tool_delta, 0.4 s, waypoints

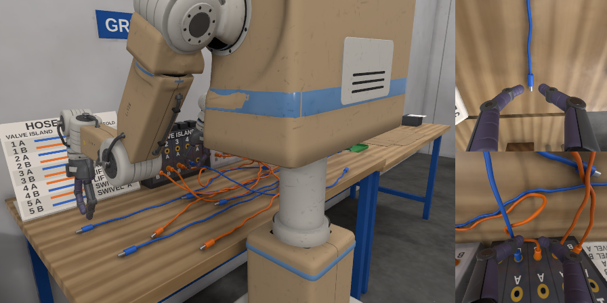R -131 342 1078, -30 93 20, -74 -10 -66, 24, tips 0 -20 146, 0 20 146. L -382 359 752, -4 100 -4, 69 0 -72, 24, tips 0 21 146, 0 -20 146. Base. Camera 416, -1 27 96, 100 3 0

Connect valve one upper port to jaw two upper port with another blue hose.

R500500500500500500501t500500499i500500500 L509499510500487500496t500498499i500503499 B500500500
